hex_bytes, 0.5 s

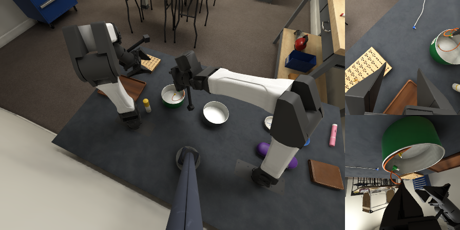R 22 535 423, -39 66 64, -85 0 -52, 0. L -119 512 537, 53 83 19, 13 14 -98, 75. Camera 624, 0 90 44, 100 0 0

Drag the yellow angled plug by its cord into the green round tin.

94F7F8911803807804FFF800800800800800800000
